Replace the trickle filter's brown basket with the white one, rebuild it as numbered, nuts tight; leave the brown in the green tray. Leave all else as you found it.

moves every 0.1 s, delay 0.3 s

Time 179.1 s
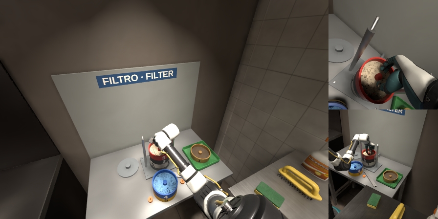C531 R491653390500600500452500588036t515521624i524572625m506573625r490540564l479539559e542628302

R508498447500510500500
R509505447499510500500
R509513453499510500500
R508522461499510500500
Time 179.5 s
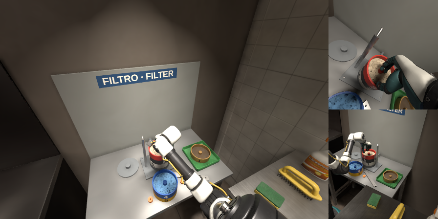C531 R494649374500600501461499592036t515521624i524572625m506573625r490540566l479539559e548633290

R507529467500509500500
R506533470500509499500
R505531475500508499500
R503524484
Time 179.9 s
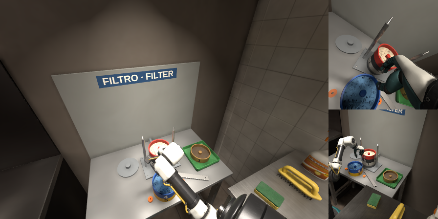C531 R498656356499600500475500597036t515521624i524572625m506573625r490540566l479539559e548639270

R501515492500502500500
hold
hold
hold
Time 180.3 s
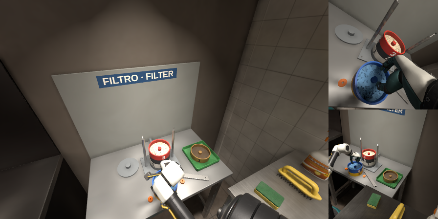C531 R500668348500600501484500599036t515521624i524572625m506573625r490540566l479539559e546640258

hold
hold
hold
hold
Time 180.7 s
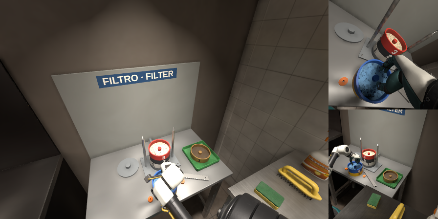C531 R500669347500600500485500599036t515521624i524572625m506573625r490540566l479539559e546640257

R498500501
hold
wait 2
R499509499
R499518499
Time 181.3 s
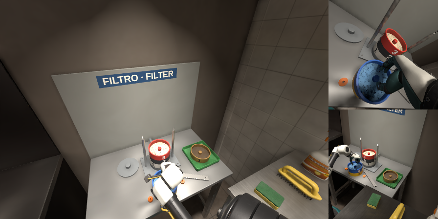C531 R500669348500600500485500599036t515521624i524572625m506573625r490540566l479539559e546640258

R499521499
R499517500t500505500i500495500m500494500
R499512500t500511500i500489500m500488500
R499506499t500511500i500489500m500488500
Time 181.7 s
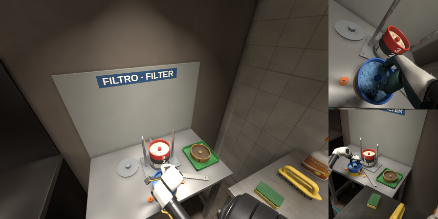C531 R500675347500600500485500599036t515521624i524572625m506573625r490540566l479539559e545640256

R499501499t500508500i500495500m500495500
Rt500499500i499500500
Rt501505498i499497499m500496498r500500499
Rt501511497i499493498m500493497r500500497l500500498
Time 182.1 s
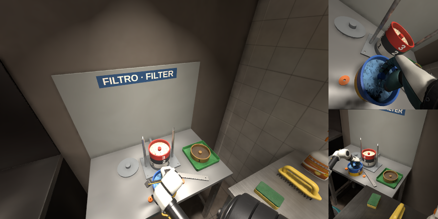C531 R500679348500600501485499599018t515530625i524563626m506563626r490540566l479539559e545640255

Rt502516495i499492497m500491496l501500497
R499497500r500500497
R499494500t501516495i499492497m499491496r500500497l501501497
R499488500500500500500m499491497r500500497
R499481500500499500500i499492498r500500497l500500498
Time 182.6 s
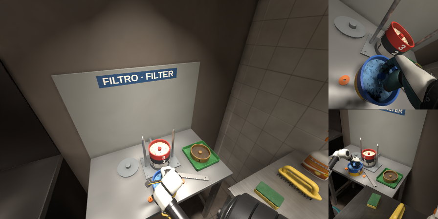C531 R500679347500600500485500599016t515531624i523562625m507562625r490540563l479539557e545640255

R498469501500497500500r500500497l500500498
R498458503500495500500
R498451505500493500500
R498447508500492500500r500501498l500501498
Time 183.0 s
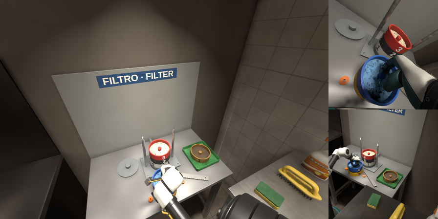C531 R500671348500600500483500599016t515531624i524562625m506561625r490540559l479539554e546640257

R497451512499493499500
R495456518499493499500
R493466526500493500500r499502499l500501499
R492475535500493500500
